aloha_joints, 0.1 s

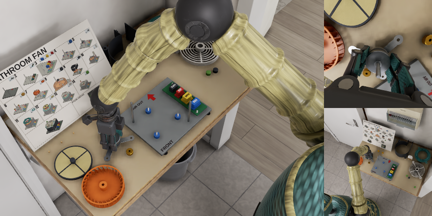R joints 135 -9 7 104 3 -30 -7, 729 -88 907, 1 0 -100, 27 -96 0, 53. Torso joints 648. Base. Camera 242 423 2008, 29 -52 -80, -87 -49 0
[2.364, -0.165, 0.123, 1.823, 0.053, -0.517, -0.118, 0.47, 0.648, 0.000, 0.000, 0.000]

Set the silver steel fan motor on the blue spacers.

[2.440, -0.140, 0.123, 1.859, 0.044, -0.559, -0.130, 0.38, 0.648, 0.000, 0.000, 0.000]
